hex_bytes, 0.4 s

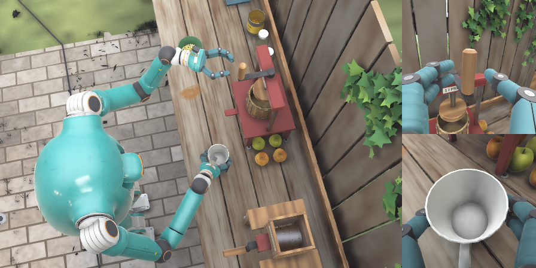R 53 1952 602, 35 60 72, 90 1 -44, 85, tips 0 -54 146, 12 50 147, -12 48 147. L 81 1486 811, 97 -9 -24, -24 -1 -97, 44, tips 0 31 146, 12 -30 147, -12 -29 147. Camera 2024, -1 94 34, 100 1 0

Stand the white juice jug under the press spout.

A036A5A138C37F374570F800800800800800800800800800800801801800800800A6D800800800800800800800800800
